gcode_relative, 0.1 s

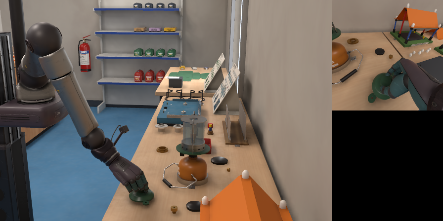R 494 -194 44, 31 35 -88, 76 -66 0, 18, tips 15 21 125, 15 64 126, 7 44 68, -10 40 60, -21 40 55. Base. Camera 679 -1325 632, -9 96 -27, 100 9 0

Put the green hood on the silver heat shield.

G91 G1 X-0.6 Y-0.3 Z6.5 A0.0 B0.0 C0.0 S3.7
M100 (thumb) 0.0 -2.0 1.0
M100 (index) 0.0 2.1 1.0
